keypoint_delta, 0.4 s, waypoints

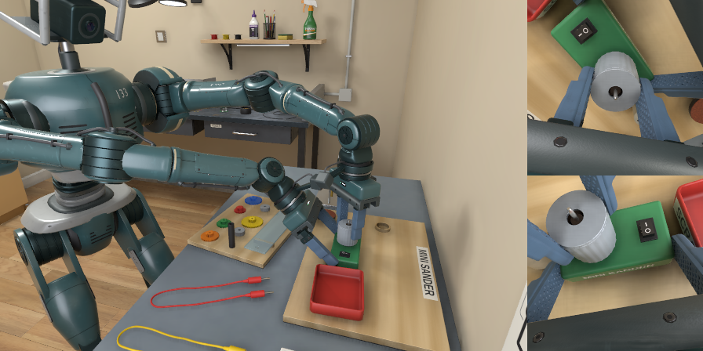R 148 430 627, 69 69 -22, -30 -1 -95, 103. L 178 393 636, 1 100 0, -39 0 92, 41. Base. Camera 469, 0 39 92, 100 1 0

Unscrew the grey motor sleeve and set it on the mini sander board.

R501504500495502491501502510 L500500500499500448494500548 B500500500
